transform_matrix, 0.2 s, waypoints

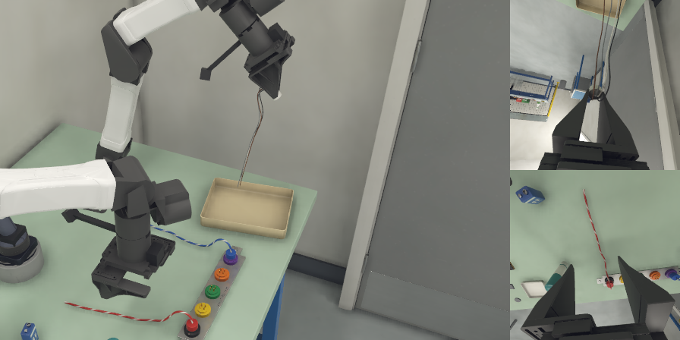R 261 -64 121, -4 1 -100, 4 100 0, 75. L 447 334 332, 66 7 -75, -10 100 1, 21. Camera 654 -707 955, -17 77 -62, 96 26 5
right matrix: -0.999 0.041 -0.036 0.261 0.041 0.999 0.006 -0.064 0.036 0.004 -0.999 0.121; gripper: 0.075
left matrix: -0.746 -0.096 0.659 0.447 -0.064 0.995 0.073 0.334 -0.663 0.012 -0.748 0.332; gripper: 0.021

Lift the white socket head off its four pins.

left matrix: -0.748 -0.097 0.657 0.448 -0.062 0.995 0.076 0.341 -0.661 0.016 -0.750 0.331; gripper: 0.016
